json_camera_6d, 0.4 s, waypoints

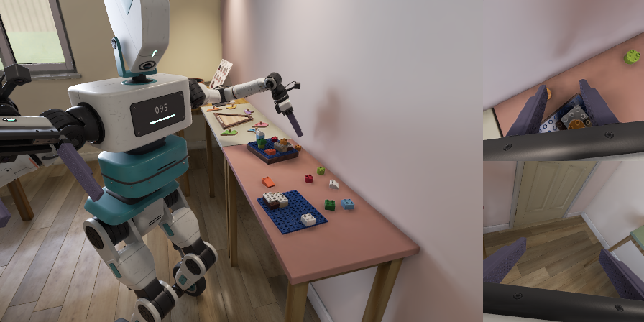R -279 61 409, 67 72 -19, -38 11 -92, 128. L 264 -136 1257, 50 79 35, -6 44 -90, 57. Base. Camera 554, 0 -90 -44
{"right": {"position": [-0.279, 0.061, 0.409], "rotation": [0.641, -0.685, -0.347, -0.383, 0.107, -0.918], "gripper": 0.128}, "left": {"position": [0.264, -0.136, 1.257], "rotation": [0.862, -0.429, -0.270, -0.064, 0.437, -0.897], "gripper": 0.057}, "base": [0.000, 0.000, 0.000]}

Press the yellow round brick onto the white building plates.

{"right": {"position": [-0.279, 0.061, 0.409], "rotation": [0.641, -0.684, -0.347, -0.383, 0.107, -0.917], "gripper": 0.128}, "left": {"position": [0.279, -0.111, 1.325], "rotation": [0.853, -0.399, -0.335, -0.140, 0.444, -0.885], "gripper": 0.057}, "base": [0.000, 0.000, 0.000]}
